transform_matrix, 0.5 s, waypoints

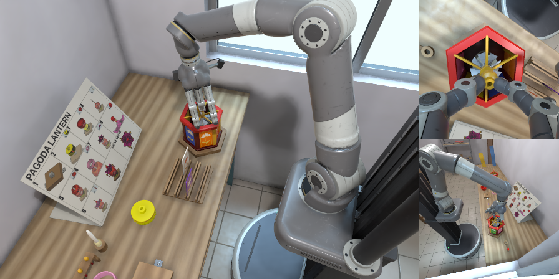R 524 -161 202, -12 1 -99, -57 82 8, 10, tips 0 -17 176, 30 98 175, 0 16 178, -30 94 176. Base. Camera 190 511 970, 25 -55 -79, -92 -38 -2
matrix: -0.813 -0.569 -0.123 0.524 -0.574 0.819 0.006 -0.161 0.097 0.075 -0.992 0.202; gripper: 0.010; thumb: 0.000 -0.017 0.176; index: 0.030 0.098 0.175; middle: 0.000 0.016 0.178; ring: -0.030 0.094 0.176
base: 0.000 0.000 0.000

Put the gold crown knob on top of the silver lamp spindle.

matrix: -0.814 -0.570 -0.112 0.525 -0.569 0.821 -0.043 -0.162 0.116 0.029 -0.993 0.195; gripper: 0.000; thumb: 0.000 -0.010 0.173; index: 0.030 0.098 0.176; middle: 0.000 0.005 0.173
